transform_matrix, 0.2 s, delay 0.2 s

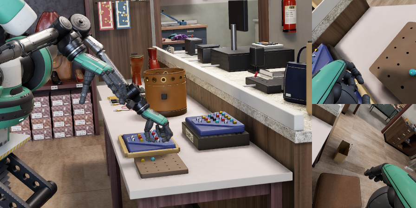R 409 -126 328, 0 0 -100, 100 0 0, 96, tips 15 -12 123, 21 106 124, 4 106 125, -13 107 122, -28 104 102. L 470 398 52, -1 -1 -100, -100 -1 1, 12, tips 17 -28 107, 17 -66 108, 6 -43 74, -10 -41 66, -21 -39 60. Camera 790 -1491 590, -16 97 -20, 99 16 -6
right matrix: 0.000 1.000 0.000 0.409 1.000 0.000 -0.001 -0.126 -0.001 0.000 -1.000 0.328; gripper: 0.096; thumb: 0.015 -0.012 0.123; index: 0.021 0.106 0.124; middle: 0.004 0.106 0.125; ring: -0.013 0.107 0.122; little: -0.028 0.104 0.102
left matrix: 0.014 -1.000 -0.013 0.470 -1.000 -0.014 -0.006 0.398 0.006 0.013 -1.000 0.052; gripper: 0.012; thumb: 0.017 -0.028 0.107; index: 0.017 -0.066 0.108; middle: 0.006 -0.043 0.074; ring: -0.010 -0.041 0.066; little: -0.021 -0.039 0.060

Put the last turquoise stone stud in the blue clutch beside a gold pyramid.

right matrix: 0.001 1.000 -0.001 0.409 1.000 -0.001 0.000 -0.126 0.000 -0.001 -1.000 0.327
left matrix: -0.143 -0.990 -0.011 0.466 -0.990 0.143 -0.008 0.311 0.010 0.010 -1.000 0.046; thumb: 0.018 -0.027 0.107; middle: 0.006 -0.044 0.074
